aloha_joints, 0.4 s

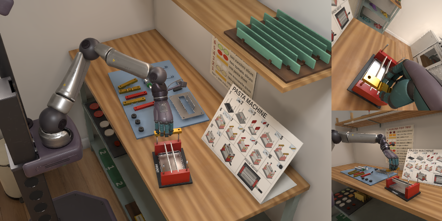R joints -33 56 -88 92 27 63 56, 482 -250 142, 2 -1 -100, -26 -96 0, 16, tips 14 31 124, 21 61 125, 4 62 124, -13 61 122, -28 59 109. Torso joints 618. Base. Camera -47 -1334 1290, 33 68 -65, 90 -44 -1
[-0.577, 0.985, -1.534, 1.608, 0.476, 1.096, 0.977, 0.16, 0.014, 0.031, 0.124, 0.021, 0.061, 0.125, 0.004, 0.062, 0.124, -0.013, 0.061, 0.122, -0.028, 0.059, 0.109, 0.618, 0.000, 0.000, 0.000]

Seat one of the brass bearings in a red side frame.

[-0.569, 1.001, -1.512, 1.622, 0.489, 1.069, 0.983, 0.01, 0.014, 0.045, 0.120, 0.021, 0.054, 0.123, 0.004, 0.061, 0.124, -0.013, 0.059, 0.121, -0.028, 0.059, 0.109, 0.618, 0.000, 0.000, 0.000]
